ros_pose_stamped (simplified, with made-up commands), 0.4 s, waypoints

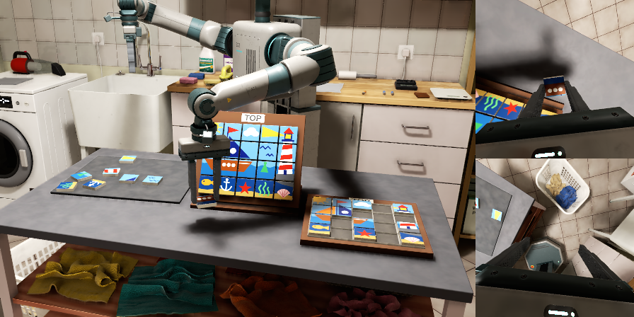R 508 -278 300, 0 0 -100, -36 -93 0, 128. L 615 577 77, 1 0 -100, 98 -21 1, 51. Base. Camera 1128 1608 610, -48 -81 -35, -86 51 0
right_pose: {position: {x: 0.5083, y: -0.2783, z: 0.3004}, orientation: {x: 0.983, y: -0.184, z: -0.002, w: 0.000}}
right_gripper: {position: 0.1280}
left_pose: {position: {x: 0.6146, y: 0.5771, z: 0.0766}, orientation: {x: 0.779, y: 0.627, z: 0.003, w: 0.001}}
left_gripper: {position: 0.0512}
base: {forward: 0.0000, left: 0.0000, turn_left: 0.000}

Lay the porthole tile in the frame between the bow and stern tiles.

right_pose: {position: {x: 0.5083, y: -0.2779, z: 0.3009}, orientation: {x: 0.983, y: -0.184, z: -0.002, w: 0.001}}
left_pose: {position: {x: 0.4792, y: 0.6863, z: 0.0763}, orientation: {x: 0.845, y: 0.535, z: 0.000, w: 0.003}}
left_gripper: {position: 0.0451}
base: {forward: 0.0000, left: -0.0001, turn_left: 0.000}
